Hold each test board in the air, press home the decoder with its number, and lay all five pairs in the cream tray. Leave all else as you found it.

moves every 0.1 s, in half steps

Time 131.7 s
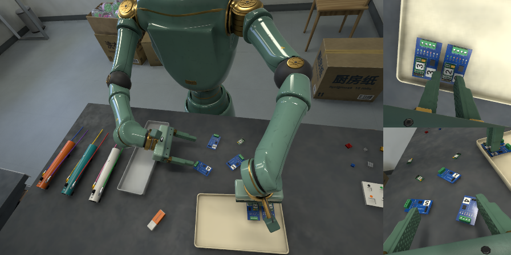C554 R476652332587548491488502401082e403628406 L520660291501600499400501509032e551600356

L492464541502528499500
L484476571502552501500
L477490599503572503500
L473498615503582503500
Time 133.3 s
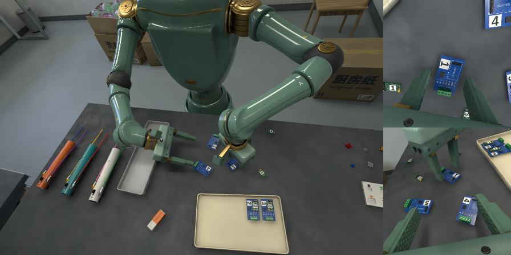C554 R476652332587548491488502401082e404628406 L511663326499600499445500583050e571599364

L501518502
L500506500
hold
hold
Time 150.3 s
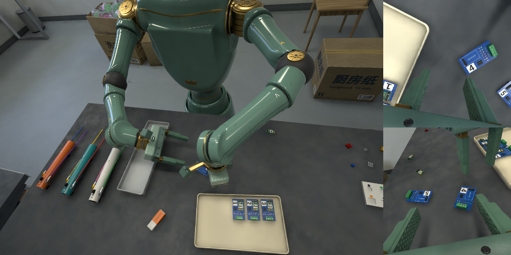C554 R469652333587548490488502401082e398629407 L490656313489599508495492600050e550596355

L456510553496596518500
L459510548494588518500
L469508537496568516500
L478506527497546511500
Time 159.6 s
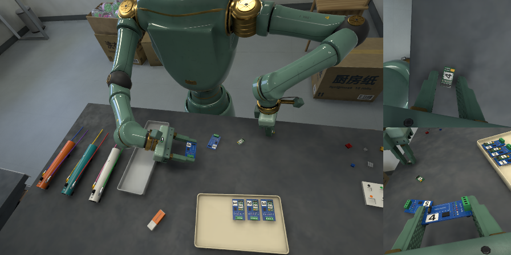C554 R477652332588547491489502401059e404628405 L545666355513599494463499407028e600601392

L500502500500500500472
hold
hold
hold
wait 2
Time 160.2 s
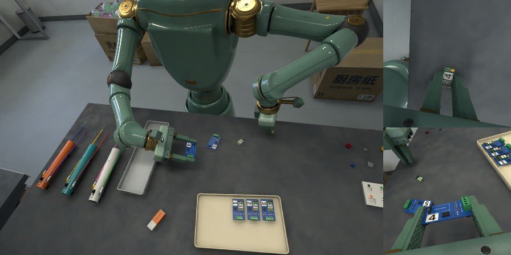C554 R477652332588547491489502401059e404628405 L545666355513599493463498407015e600601392

L501486502
L498468501500502500500
L487454497501508502500
L471450493502516506500
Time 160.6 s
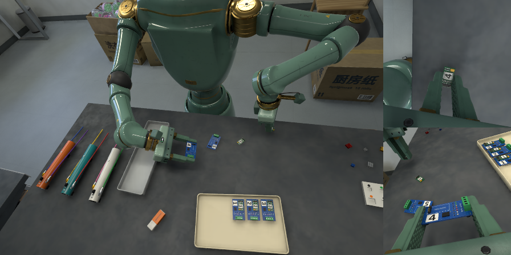C554 R477652332588547491489502401059e404628405 L543659354511599493459498409015e600600392

L439454481502534514500
L408462473503550520500e463496448
L384464467500564525500
L372460462495572528500
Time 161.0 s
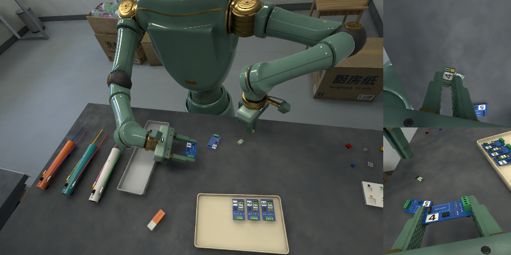C554 R477652332588547491489502401059e404628405 L526651349497600493432493427015e593599382

L366460461489574530500
L366462461485574531500
L368470463481572530500
L372478464479568528500
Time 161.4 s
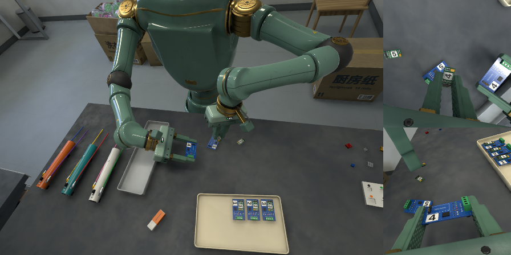C554 R477652332588547491489502401059e404628405 L494643339470595491407469481015e579600369

L389494472480556524500
L411510478482542519500
L445516488487526514500e474512486
L474516497
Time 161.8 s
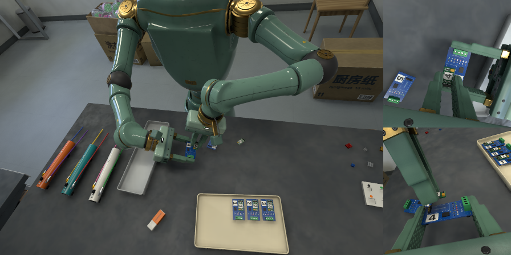C554 R477652332588547491489502401059e404628405 L478644335457590491410458510015e569603363

L492510500499502502500
hold
hold
hold
L501502502498500501500
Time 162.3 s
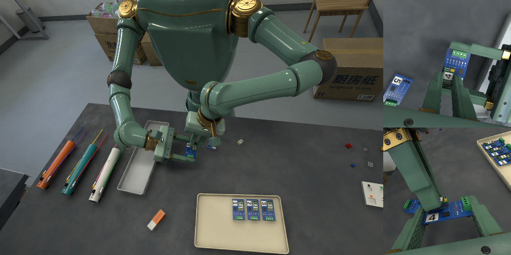C554 R477652332588547491489502401059e404628405 L477645334457590491410458510015e569604363

L498504501
L496506501
L496506501
L497506503
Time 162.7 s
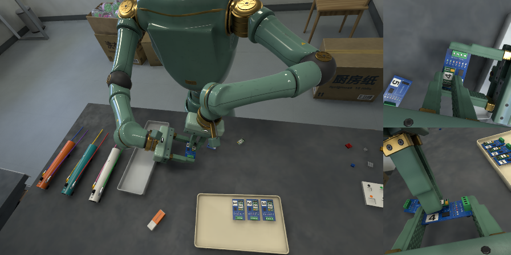C554 R477652332588548491489502401059e404628405 L477646334457589490410457510015e568605363

L499506502
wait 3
L500502500
hold
L498506501
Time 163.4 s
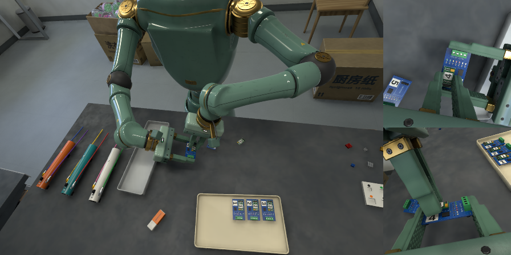C554 R477652332587548491489502401059e404628405 L476647335456589490410457510015e568605363

L496510501
L494516502
L492522502
L492522502
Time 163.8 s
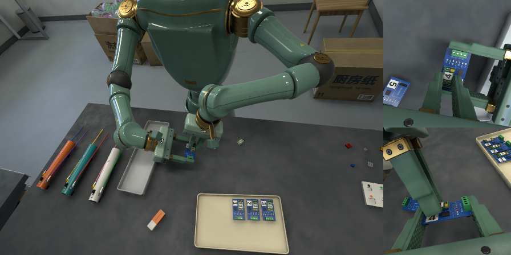C554 R476653332587549491489502401059e404628405 L476648335456589490410457511015e567606362

L492522502
hold
hold
L501510502
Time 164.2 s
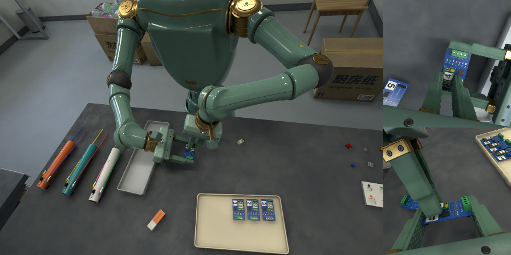C554 R476654332587549491489501401059e404628405 L475649334456589490410457511015e567606362

L502502501
L506494500
L508488500
L506490500
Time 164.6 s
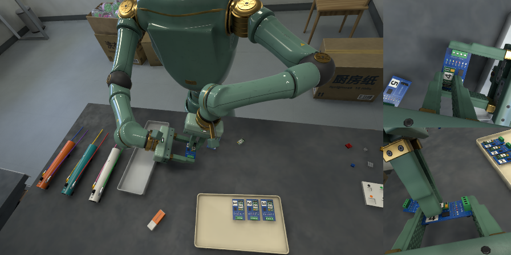C554 R477652332587548491489502401059e404628405 L476647335457590490410458510015e568605362

hold
hold
R498500501500500500523
hold
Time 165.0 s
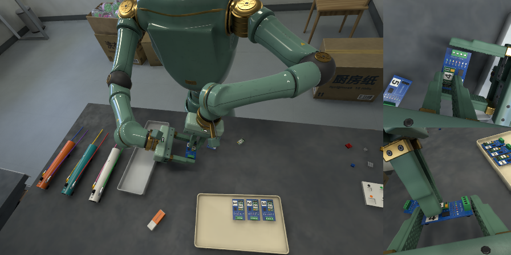C554 R477652332587548491489502401081e404628405 L477647335457590490410458510015e568605362

R499500502
hold
L502496499
L508484498
